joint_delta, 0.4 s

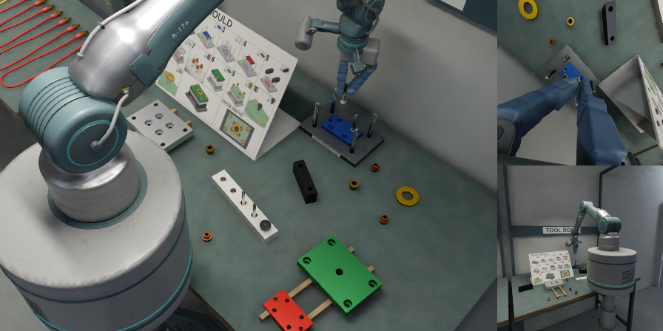R joints 5 58 80 0 42 -37, 673 -63 219, -1 0 -100, -52 85 0, 6. Torso joints 438. Base. Camera -175 -593 1156, 43 44 -79, 71 -70 0

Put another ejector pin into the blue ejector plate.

R505597399501500506494 B500500500
